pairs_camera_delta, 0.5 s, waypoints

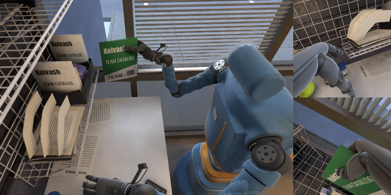R -107 -265 947, -92 8 -39, -33 -70 63, 16, tips 16 29 123, 25 61 125, 6 61 124, -14 61 121. L -167 323 710, -35 27 89, 93 19 31, 96, tips 17 13 122, 29 -106 123, 6 -107 125, -18 -107 121. Camera 1758, 0 -67 -74

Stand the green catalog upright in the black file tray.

R: position x=-60 y=-48 z=-24 rotation rx=-5.1 ry=+6.3 rz=+5.7 grip=-14 thumb thumb_x=+4 thumb_y=+37 thumb_z=-17 index index_x=-2 index_y=-23 index_z=-10 middle middle_x=+0 middle_y=-10 middle_z=-4 ring ring_x=+1 ring_y=-6 ring_z=-2 | L: position x=+0 y=+1 z=+0 rotation rx=+0.1 ry=+0.0 rz=+0.0 thumb thumb_x=+0 thumb_y=+0 thumb_z=+0 middle middle_x=+0 middle_y=+0 middle_z=+0
